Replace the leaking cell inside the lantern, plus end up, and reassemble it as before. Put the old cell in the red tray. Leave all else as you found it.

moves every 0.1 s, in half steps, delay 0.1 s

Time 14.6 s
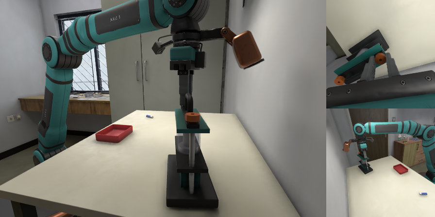C512 R514519355500600500517500599025

R498496504501344502500
R498496504501344502500
R498496504501344502500
R498496504501344502500
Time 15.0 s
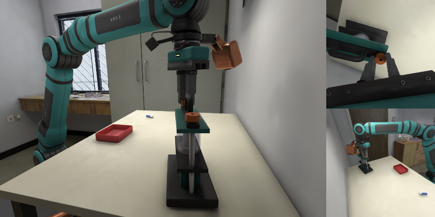C512 R514519355500600499438500578025

R498496504501344502500
R498496504501344502500
R498496504501344502500
R498496504501344502500
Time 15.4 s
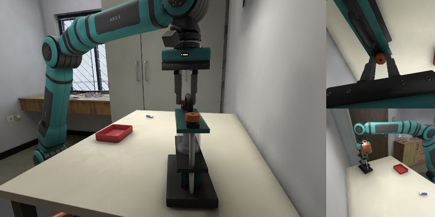C512 R514519355500600500400500506025

R498496504501344502500
R498496504501358502500
R498496504501400502500
R498496504501444502500
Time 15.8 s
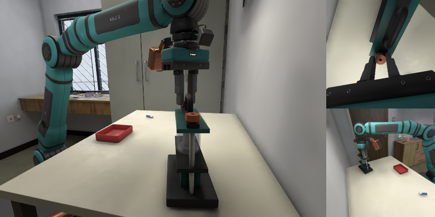C512 R514519355500600500423500436025

hold
hold
hold
hold
